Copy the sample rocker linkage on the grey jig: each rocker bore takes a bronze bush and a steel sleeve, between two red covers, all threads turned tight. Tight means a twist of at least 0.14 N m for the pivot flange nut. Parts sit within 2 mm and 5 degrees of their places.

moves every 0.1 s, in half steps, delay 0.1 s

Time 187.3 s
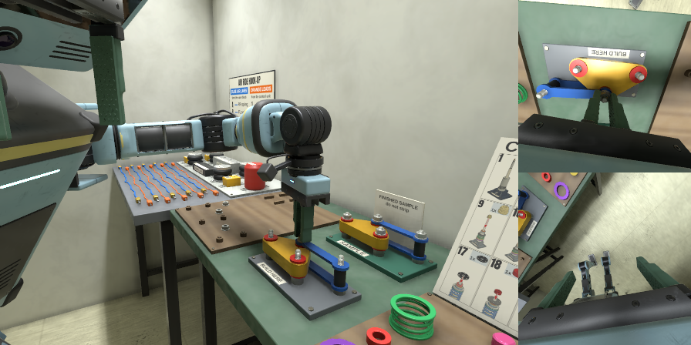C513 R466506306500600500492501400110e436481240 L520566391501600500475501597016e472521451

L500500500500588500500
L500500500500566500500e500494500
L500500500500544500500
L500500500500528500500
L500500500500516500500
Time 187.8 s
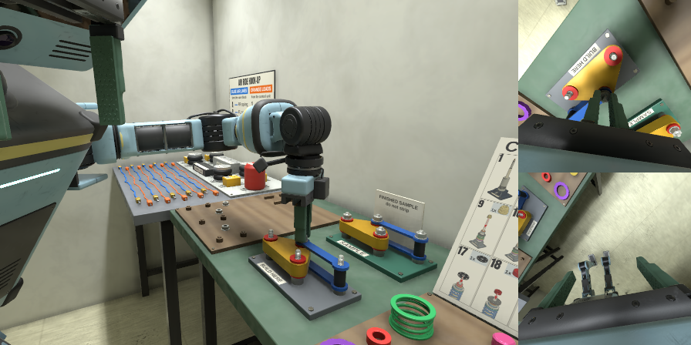C513 R466506306500600500492501400110e436481240 L520566391501600499546500589016e472520451

hold
hold
L500500500500502500510
L500500500500502500509
hold
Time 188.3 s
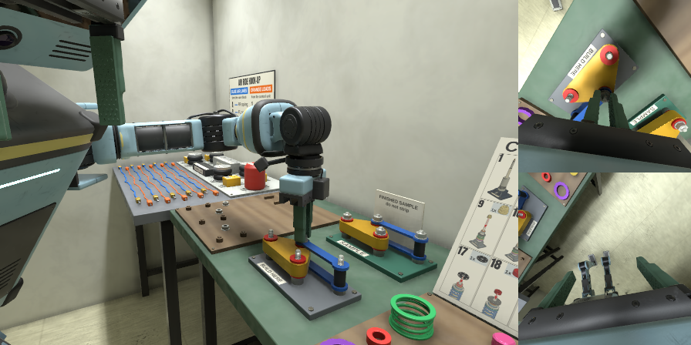C513 R466506306500600501492501400110e436481240 L520566391501600499552500585019e472521451

hold
L500498500
L500494500
L500490500
L500484500500498500500
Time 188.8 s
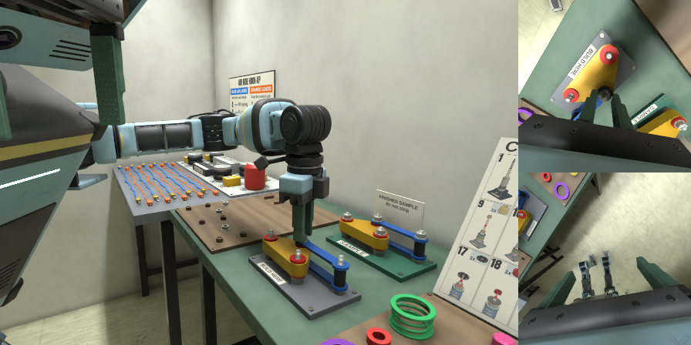C513 R466506306500600500492501400110e436481240 L520565391501600499553500585025e472520451

L498478502500494500505
L493478509500480500500
L484482518500464500500
L475486527500448500500
L468492534500438500500e479496540
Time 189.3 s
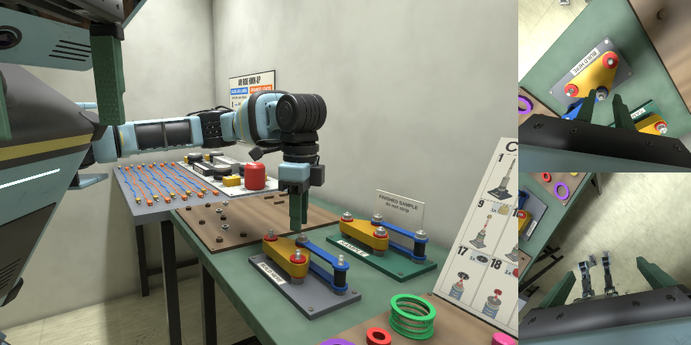C513 R466506306500600501492501400110e436481240 L517560394501600499535500594030e470518453

L461496542500430502500e472496549
L456500545500424502500e465496554
L454500547500416500500
L454500547500412500500
L454502547500408502500
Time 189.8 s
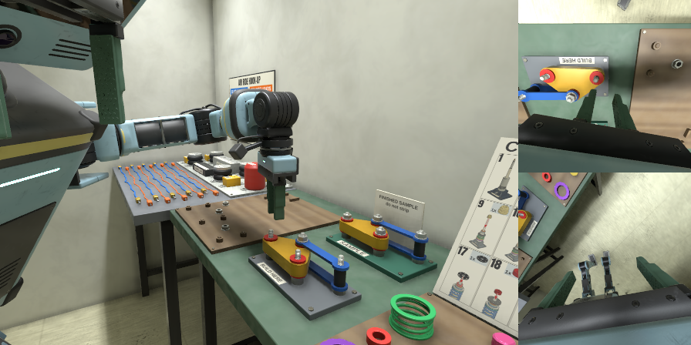C513 R466506306501600501492501400110e436481240 L506559406501600499464501593030e462518466

L456500549500404502500e458500547
L456498547500402502500e456496545
L454498547500402502500e452496545
L456500547502404500500e453498541
L456500547502406500500e451500538
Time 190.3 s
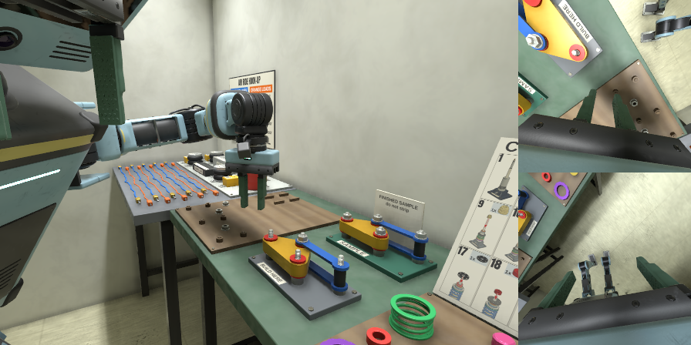C513 R466506306501600501492501400110e436481240 L494559419501600499404501529030e450518480

L456504547500408502500e449504536
L456506547500410502500e443504539
L456512545500418500500
L461518542500426500500
L468524534500434502500
